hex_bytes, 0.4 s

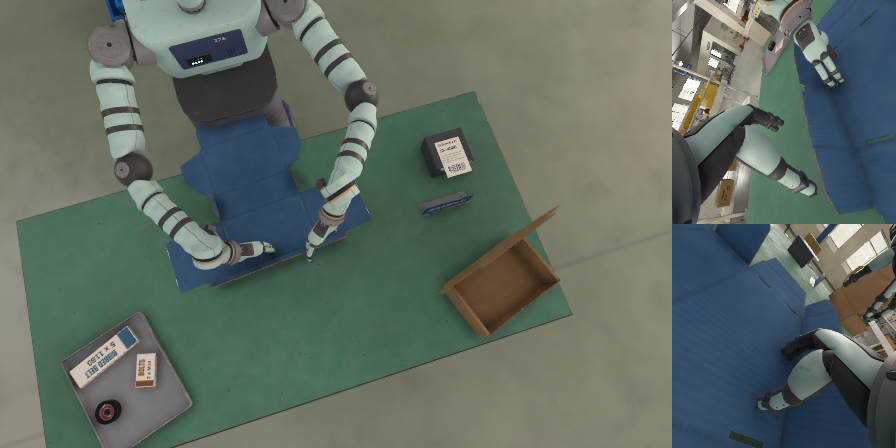R -227 1244 228, 2 100 -1, 98 -2 20, 67, tips 12 0 105, 18 79 106, 3 79 106. L -33 1134 233, 15 98 -14, 66 0 75, 81, tips 13 10 103, 18 -89 104, 3 -90 105. Base. Camera 1259, 0 97 25, 100 0 0

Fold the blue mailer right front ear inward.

7C67DB80381181187B5CF8008008008008008008018017F47A47708178107F68880008008008008008008008008008007B56C088B
